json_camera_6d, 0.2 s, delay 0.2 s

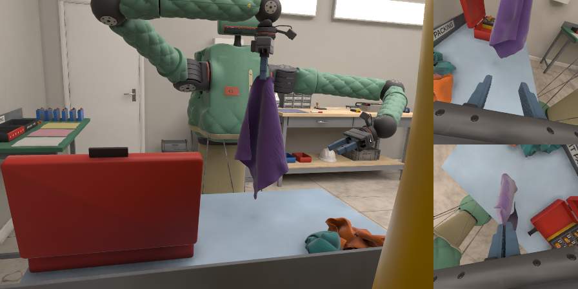R 155 -228 1082, -4 97 23, -26 21 -94, 3. L 443 18 1203, -91 41 -10, -21 -23 95, 50. Base. Camera 504, 4 -97 -22
{"right": {"position": [0.155, -0.228, 1.082], "rotation": [0.965, 0.095, -0.245, -0.260, 0.210, -0.942], "gripper": 0.003}, "left": {"position": [0.443, 0.018, 1.203], "rotation": [-0.363, -0.885, -0.292, -0.209, -0.229, 0.951], "gripper": 0.050}, "base": [0.000, 0.000, 0.000]}

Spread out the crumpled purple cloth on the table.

{"right": {"position": [0.155, -0.228, 1.082], "rotation": [0.965, 0.095, -0.245, -0.260, 0.209, -0.943], "gripper": 0.001}, "left": {"position": [0.443, 0.018, 1.203], "rotation": [-0.363, -0.885, -0.292, -0.209, -0.229, 0.951], "gripper": 0.049}, "base": [0.000, 0.000, 0.000]}
